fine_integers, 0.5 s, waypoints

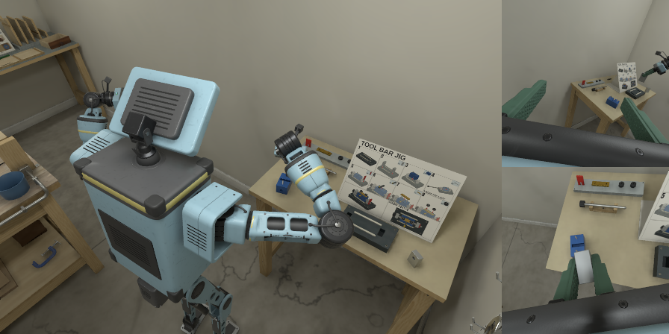R 441 -279 310, 58 17 -80, 28 -96 0, 20. L 363 433 423, 68 -72 -9, -73 -69 -1, 110. Base. Camera -399 -657 1125, 60 41 -69, 53 -85 -5
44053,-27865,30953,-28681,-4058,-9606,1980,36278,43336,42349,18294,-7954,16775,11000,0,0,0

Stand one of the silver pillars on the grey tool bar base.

47665,-42284,19276,-29605,-876,-9988,48,36264,43368,42348,18294,-7952,16778,11000,-5,9,0
